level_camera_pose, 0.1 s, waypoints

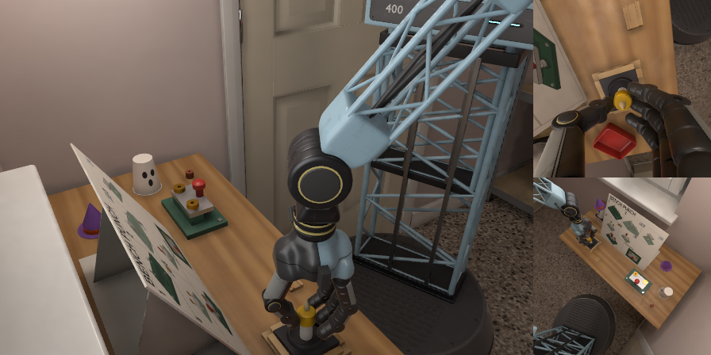R 62 594 530, -1 100 1, 98 1 20, 24, tips 0 -24 176, 30 17 177, 0 23 178, -30 17 177. Base. Camera 1392, 0 53 85, 100 1 0
R516649382499600501598501520024t500500500i500500500m500500500r500500500 B500500500

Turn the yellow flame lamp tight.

R516649383499600501598500520024i500501500m500501500r500501500 B499500500
